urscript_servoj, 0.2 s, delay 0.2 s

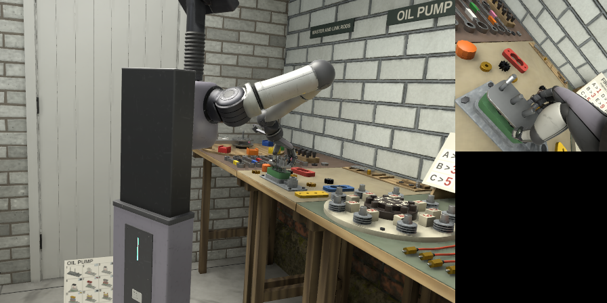R joints 130 47 37 138 -125 -71 125, 415 -149 925, 2 5 -100, 87 -49 -1, 46, tips 12 9 105, 18 68 106, 3 68 105, -11 68 102. Torso joints 776. Base. Camera -904 -886 1203, 78 60 -16, 61 -79 6
servoj([2.2680, 0.8252, 0.6377, 2.4123, -2.1852, -1.2414, 2.1869])
rq_move(109)
set_thumb([0.012, 0.009, 0.105])
set_index([0.018, 0.068, 0.106])
set_middle([0.003, 0.068, 0.105])
set_ring([-0.011, 0.068, 0.102])
set_torso([0.776])
set_base([0.000, 0.000, 0.0000])

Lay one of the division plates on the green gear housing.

servoj([2.2027, 0.8029, 0.6173, 2.3960, -2.2607, -1.2287, 2.2425])
rq_move(158)
set_thumb([0.014, 0.042, 0.097])
set_index([0.018, 0.050, 0.102])
set_middle([0.003, 0.058, 0.103])
set_ring([-0.010, 0.063, 0.102])
